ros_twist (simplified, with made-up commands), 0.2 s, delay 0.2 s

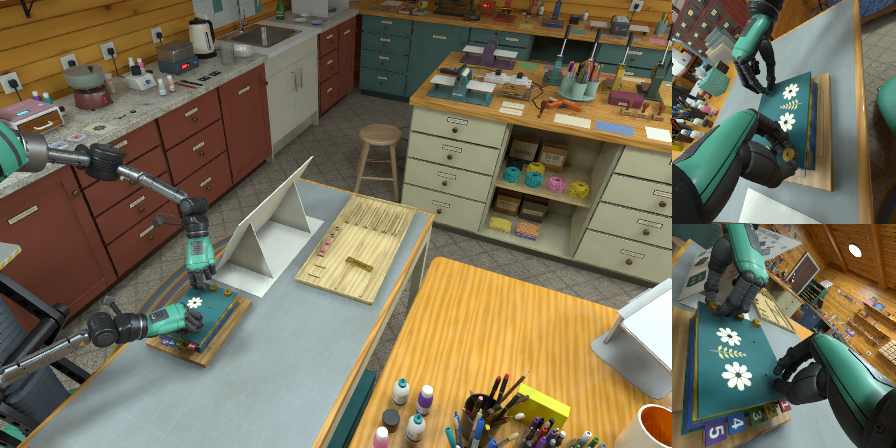R 517 74 81, 32 28 -91, 66 62 42, 2, tips 16 39 124, 23 56 126, 6 56 126, -10 40 66, -21 39 60. L 470 235 78, 1 2 -100, -34 94 1, 13, tips 16 -30 124, 23 -60 125, 7 -57 125, -10 -41 56, -22 -41 51. Base. Camera 988 -568 977, -12 78 -61, 99 17 1

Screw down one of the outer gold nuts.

right_twist: {linear: {x: 0.000, y: 0.000, z: 0.000}, angular: {x: 0.00, y: 0.00, z: 0.00}}
right_gripper: {position: 0.015}
right_thumb: {thumb_x: 0.000, thumb_y: 0.000, thumb_z: 0.000}
right_index: {index_x: 0.000, index_y: 0.000, index_z: 0.000}
right_middle: {middle_x: 0.000, middle_y: 0.000, middle_z: 0.000}
right_ring: {ring_x: 0.000, ring_y: 0.000, ring_z: 0.000}
right_little: {little_x: 0.000, little_y: 0.000, little_z: 0.000}
left_twist: {linear: {x: 0.001, y: 0.001, z: 0.005}, angular: {x: 0.02, y: 0.00, z: 0.99}}
left_gripper: {position: 0.016}
left_thumb: {thumb_x: 0.003, thumb_y: 0.018, thumb_z: 0.003}
left_index: {index_x: 0.001, index_y: -0.018, index_z: 0.002}
left_middle: {middle_x: 0.000, middle_y: -0.016, middle_z: 0.003}
left_ring: {ring_x: 0.002, ring_y: 0.008, ring_z: 0.001}
left_little: {little_x: -0.002, little_y: 0.002, little_z: 0.005}
cmd_vel: {linear: {x: 0.000, y: 0.000}, angular: {z: 0.00}}
